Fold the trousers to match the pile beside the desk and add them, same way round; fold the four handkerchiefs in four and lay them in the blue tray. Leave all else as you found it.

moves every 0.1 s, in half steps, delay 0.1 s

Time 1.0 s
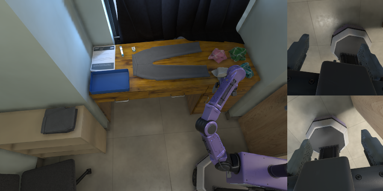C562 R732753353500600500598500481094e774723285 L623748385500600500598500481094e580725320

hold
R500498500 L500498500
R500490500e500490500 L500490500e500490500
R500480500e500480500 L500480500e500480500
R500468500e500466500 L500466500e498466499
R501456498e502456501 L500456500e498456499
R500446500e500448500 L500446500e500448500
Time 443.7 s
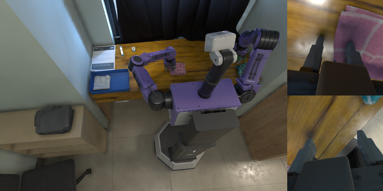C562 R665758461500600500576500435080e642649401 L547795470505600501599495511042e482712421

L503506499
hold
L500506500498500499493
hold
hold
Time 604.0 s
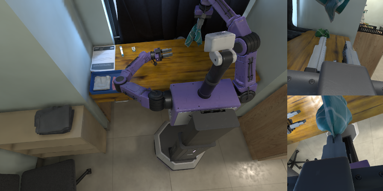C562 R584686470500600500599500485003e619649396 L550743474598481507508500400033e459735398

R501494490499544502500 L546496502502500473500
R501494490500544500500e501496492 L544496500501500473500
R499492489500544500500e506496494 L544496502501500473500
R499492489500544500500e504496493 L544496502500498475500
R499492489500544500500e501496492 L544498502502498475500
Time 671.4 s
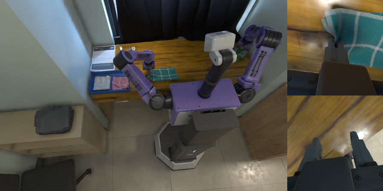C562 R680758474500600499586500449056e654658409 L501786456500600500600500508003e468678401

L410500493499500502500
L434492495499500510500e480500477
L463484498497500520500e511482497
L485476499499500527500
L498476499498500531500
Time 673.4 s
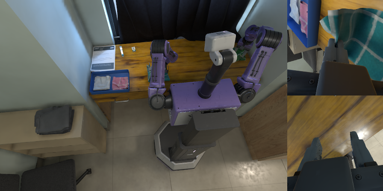C562 R680758475500600499586500449056e654657409 L505775456424565494565576506003e519672416

L500500500
hold
hold
hold
hold
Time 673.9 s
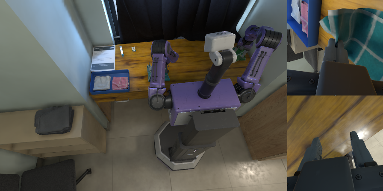C562 R680758474500600499586500449056e654658409 L505775456424564494564576505003e520673416

L504500499
L527508501500502506500
L556518502500502513500e545540517
L577526504499502516500e549560525
L585530505499500516500e537572529
L582532506e522572528
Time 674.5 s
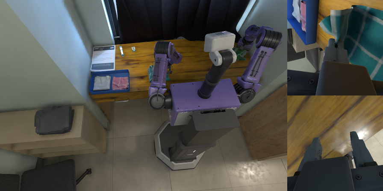C562 R680758474500600499586500449056e654658409 L513777457420560494560580505003e526678418

L577536502501502503500e508568526
L575536502501504496500e501564523
L573538503500504494500e500564519
L566536503501504490500e502550513
L560534503501504485500e503540509
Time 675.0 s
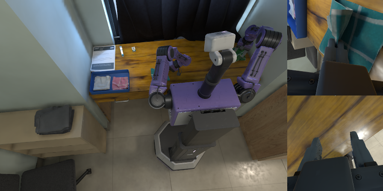C562 R680758474500600499586500449056e654658409 L531786458419558495558581503003e529695424

L554532501501504484500
L550530502501502484500
L535522501
L520512503500500494500
hold
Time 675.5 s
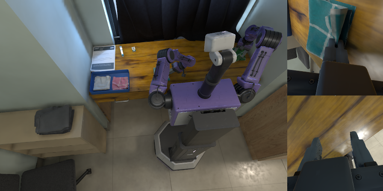C562 R680758474500600499586500449056e654658409 L542792458425566497566575503003e531700425

L500500500
hold
hold
L484486499501500504500
L469474498500498506500
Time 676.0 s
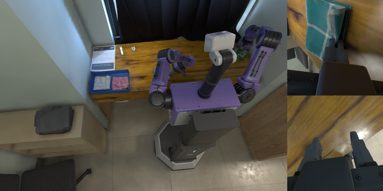C562 R680758474500600499586500449056e654658409 L542792458426567497567575503003e530700425

L454464498499498510500
L451462496499498510500e477470499
L448466498499498510500e473474499
L448472498499498508500
L446478497499500508500
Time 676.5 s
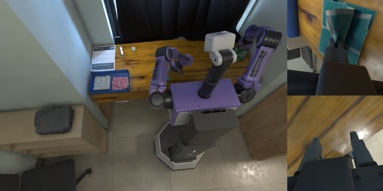C562 R680758474500600499586500449056e654658409 L534786458422562496562578503003e526694424

L451482496500500506500
L478496497
L506510500501500498500
L529522501501500496500
L537526504500500494500e515526505
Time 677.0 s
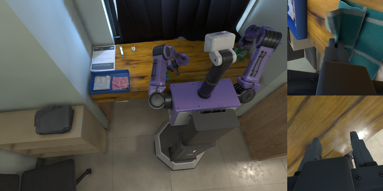C562 R679758474500600499586500449056e654658409 L527784457420560496560580504003e524692424

L539528502501502492500e515530507
L535528501501502490500e506526506
L535530501501502490500
L532528500499502489500
L523520499501502492500
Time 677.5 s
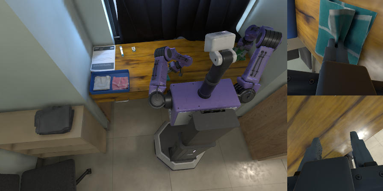C562 R679758474500600499586500449056e654658409 L534789458423564496564577504003e526696425

hold
hold
hold
hold
L500498500500500494519
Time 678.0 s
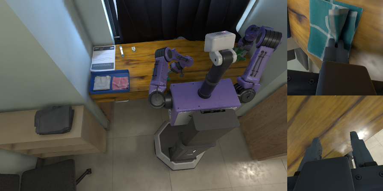C562 R680758474500600499586500449056e654658409 L537792458426567497567574503003e526698425

L498496499499500489500
L497494501499500485500
L497496501499500483500
L506496502501500479500
L513498500499500477500
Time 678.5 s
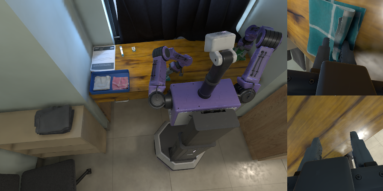C562 R680758474500600499586500449056e654658409 L537791458431572497572569503022e522695425

L517500499499500477500e460494501
L518500502501500477500e461498502
L522502503501500477500
L527502502501498477500
L531502502499500477500
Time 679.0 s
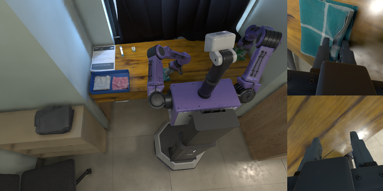C562 R679758475500600499586500449056e654658409 L541791458446584498584554503022e513694426

L531498502500500475508
L523484501502500475500
L512468502502498475500
L504458499501496477500e445478488
L498456499501496477512
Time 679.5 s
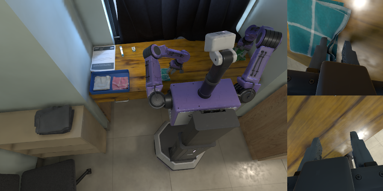C562 R680758475500600499586500449056e654658409 L546789459460592498591540504030e507692425

L477462499502496475500
L454468498501498473500
L436474496501498473500
L429476493501498473500e383500453
L427476493501498473500e387510448
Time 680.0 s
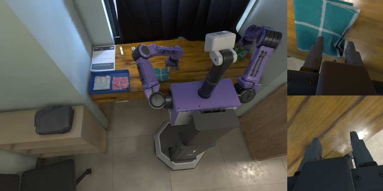C562 R680758475500600499586500449056e654658409 L538780458480598499598520507042e485687417

L432476494502498475500e394514444
L453484497501498484500e430508458
L475492498
L492498499499500497500
hold
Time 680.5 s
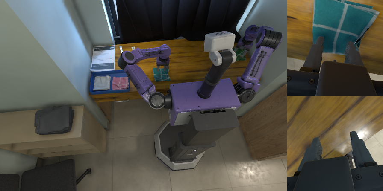C562 R679758474500600499586500449056e654658409 L528777457493600500599507508042e471689410

hold
hold
L506520483500500506467
L512538464500500513500
L519554449501500517500
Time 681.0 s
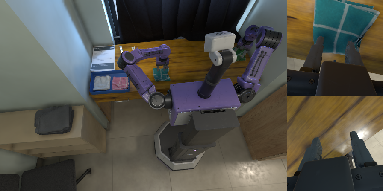C562 R679758474500600499586500449056e654658409 L528778456492600499599508508018e472689411

L521556450500500519500e543504529
L525556462499500521500e557510538
L530554478497500520500
L534538492499500515500
L538522500
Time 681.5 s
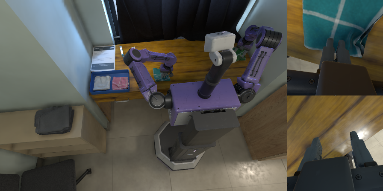C562 R679758474500600499586500449056e654658409 L532789448479598499597521508009e481690417

L537508502
L537502502500500500500
L535502501
L537502504e530508512
L537504504e528510511
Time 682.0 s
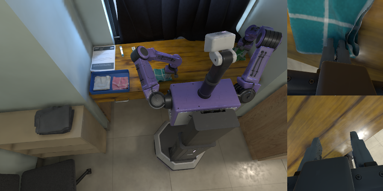C562 R679758474500600499586500449056e654658409 L541792448475597498597525508009e492691422

L533500502501500498505e520510509
L525486502499500496500
L514468503501500492500
L505456504501500490500
L496454505502500488528
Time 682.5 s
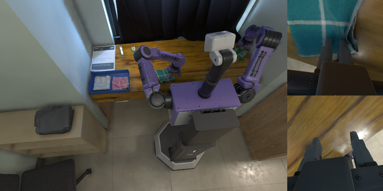C562 R680758475500600499586500449056e654658409 L547790449477597498597523508014e494691422

L468462508501500485500e435490472
L434470516501500484500e406502460
L407478520500500481500e387512448
L396480522500500481500e387516439
L396482522500500481500
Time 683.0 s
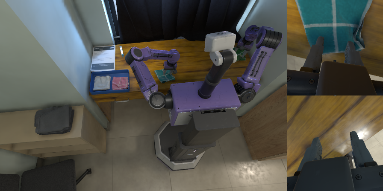C562 R680758475500600499586500449056e654658409 L536782452490599499599510508042e474690413

L403482520502500482500
L432488515
L464492507
hold
hold
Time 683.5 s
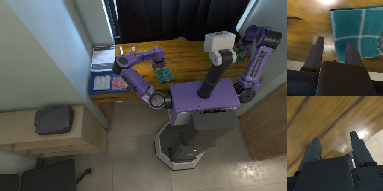C562 R679758474500600499586500449056e654658409 L520779455500600500600500508042e463692404

hold
hold
L502514494501488498500
L506526489501476496500
L509536484499468496500e499514504
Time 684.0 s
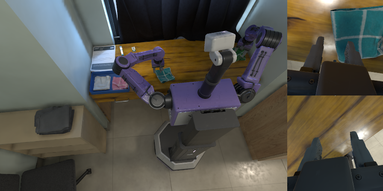C562 R679758474500600499586500449056e654658409 L520780455500600500600500509042e463692404

L510538482499466496500
L510540482499464496500
L508540484501466496500
L506544487501476496500
L504544493
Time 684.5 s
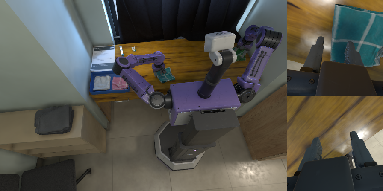C562 R679758474500600499586500449056e654658409 L522789451503600501593497536042e463695405

L501532498
L500518500
hold
hold
hold
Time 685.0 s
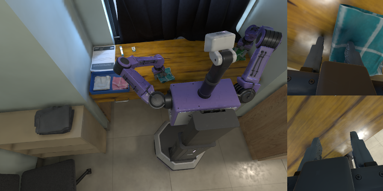C562 R680758474500600499586500449056e654658409 L523794451504600501592496538042e463697406

hold
L500502500
L500504500
L500506500
L500508500
L500508500
L500508500
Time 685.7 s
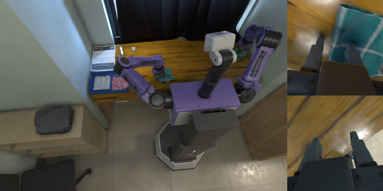C562 R680758474500600499586500449056e654658409 L523795451504600501592496538042e464697406

L500508500
hold
hold
hold
L500508500500500500493
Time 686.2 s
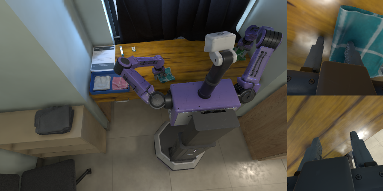C562 R680758474500600499586500449056e654658409 L523795451504600502592496538042e464697406

hold
L499506497500500500493
hold
L496506499498500499491
L498508499
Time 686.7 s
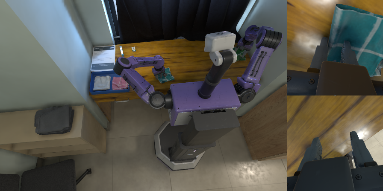C562 R680758474500600499586500449056e654658409 L523795451504600502592495538020e463697406

L498508499501500498490
L498506499501500498490
L499508497500500500494
L499506497498500499494
hold
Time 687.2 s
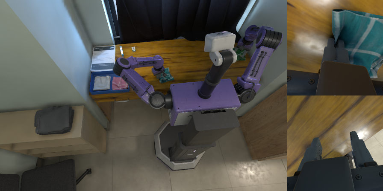C562 R680758474500600499586500449056e654658409 L523795451505600503592494538005e463697405

hold
hold
L501508498497500501490
hold
L501508498
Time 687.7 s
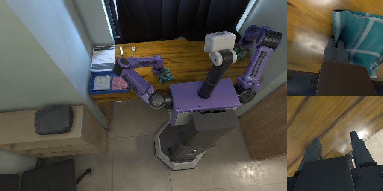C562 R680758474500600499586500449056e654658409 L523795451506600503592494538004e463697405

hold
hold
L480500491502506494500
L461494485504512489500
L445488482506516483500
L439484482506518481500
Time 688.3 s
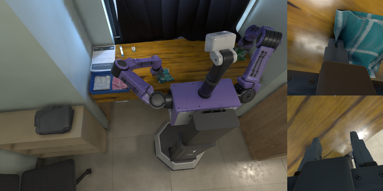C562 R680758475500600499586500449056e654658409 L518794449511599504594488533003e457698399

L437484481506518475500
L437486486506518468500
L437488486508518465500
L435490485508518463500
L434488484508518463500
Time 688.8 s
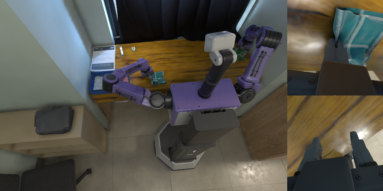C562 R680758474500600499586500449056e654658409 L506791446531595506593469521003e446704382

L432488484506518462500
L427484484507518460500
L427482486504516461500
L444484490503512472500
hold
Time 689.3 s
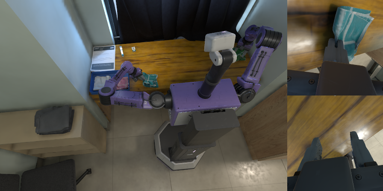C562 R680758474500600499586500449056e654658409 L491788443557582505582443508003e441712365

hold
hold
hold
hold
L472490501502500488500
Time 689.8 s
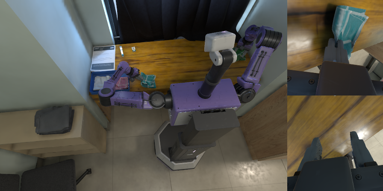C562 R680758474500600499586500449056e654658409 L489787442560580504580440506003e441713363

L444480503503500478500
L429472499504498474500
L433470499503500478500
L439470499502500482500
L441468499501500485500
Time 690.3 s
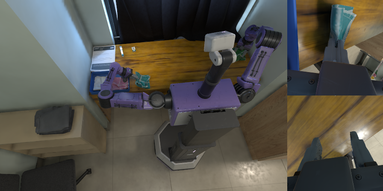C562 R679758474500600499586500449056e654658409 L477782442570571506571429505003e441714361

L442460498500500487500
L438454496502500488500
L439462494
L437478494
L439492494
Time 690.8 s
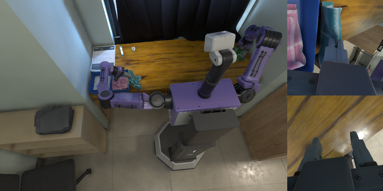C562 R679758474500600499586500449056e654658409 L464774442576564507564424505003e441713360

L438500496
L440508497499500504500
L442516496497500508500
L442522496499500510500
L442524496500500513500
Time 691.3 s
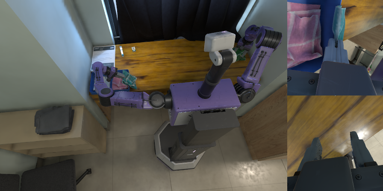C562 R679758474500600499586500449056e654658409 L450776440574567506566425505003e441712364

L442526496499500515500
L442528496498500518500
L442530496497500520500
L442530496499500521500
L451530496499500521500
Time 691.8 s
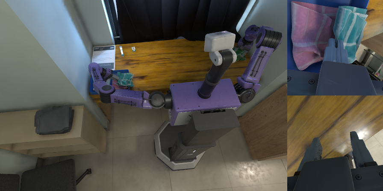C562 R679758474500600499586500449056e654658409 L439781440567574506574433506003e441712367

L457530496500500519500e499506508
L463530498498500518500e498506506
L469526498498500518500
L479518499
hold
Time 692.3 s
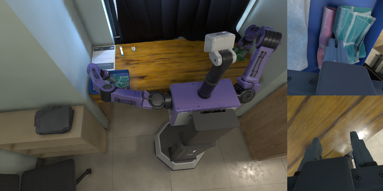C562 R679758475500600499586500449056e654658409 L430787439556583505583444506003e442712370

hold
L498500499
hold
hold
hold
L500500500499500510515
